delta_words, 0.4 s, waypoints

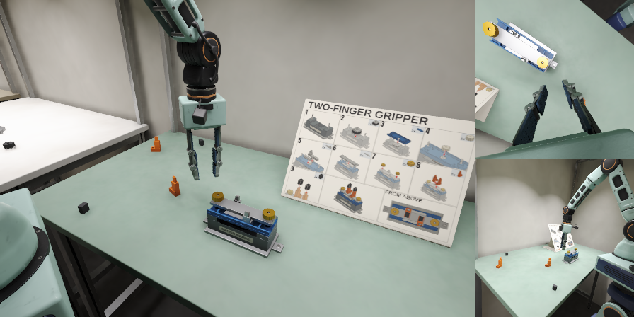R -77 325 550, 0 100 0, -94 0 -33, 39. Base. Camera 460, 1 47 88, 100 -1 0

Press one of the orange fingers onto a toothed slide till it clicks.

R left 111 down 31 away 85 ccw 22
